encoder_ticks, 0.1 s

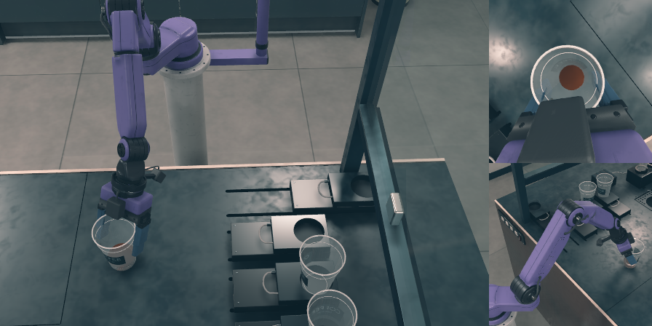R joints 38 -40 37 98 -35 25 62, 595 -114 969, 39 -23 -89, -50 -87 0, 79. Camera 1213 103 1942, -64 4 -76, 5 100 1
2479,1590,2473,3169,1649,2332,2752,79

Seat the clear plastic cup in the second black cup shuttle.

2479,1590,2473,3169,1649,2332,2753,74
